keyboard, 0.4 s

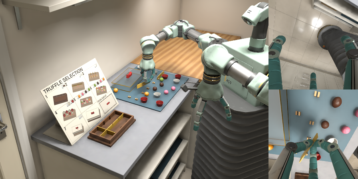R 77 846 1573, 1 100 1, 67 0 -74, 0, tips 0 -9 146, 5 4 146, -6 4 145. L 264 628 890, 0 100 0, -40 0 92, 142, tips 0 82 147, 71 -41 147, -71 -41 147. Base. Camera 1786, 0 50 87, 100 0 0

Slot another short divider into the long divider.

R> a38 r2 s86 i1 e16 z9 index 1 -1 0 middle -1 -1 0
